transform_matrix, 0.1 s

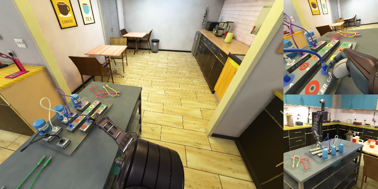R 536 -537 47, 77 13 -62, 14 -99 -3, 0, tips 14 36 102, 14 46 104, 5 38 53, -8 36 47, -18 35 43. Base. Head -78 37. Camera 64 -87 685, 16 -78 -60, -98 -20 0
matrix: 0.620 0.135 0.773 0.536 0.060 -0.990 0.126 -0.537 0.782 -0.032 -0.622 0.047; gripper: 0.000; thumb: 0.014 0.036 0.102; index: 0.014 0.046 0.104; middle: 0.005 0.038 0.053; ring: -0.008 0.036 0.047; little: -0.018 0.035 0.043
base: 0.000 0.000 0.000
head: -1.365 0.647

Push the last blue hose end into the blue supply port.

matrix: 0.628 0.137 0.766 0.538 0.055 -0.990 0.132 -0.533 0.777 -0.041 -0.629 0.039; thumb: 0.016 0.054 0.093; index: 0.018 0.025 0.093; little: -0.017 0.034 0.043
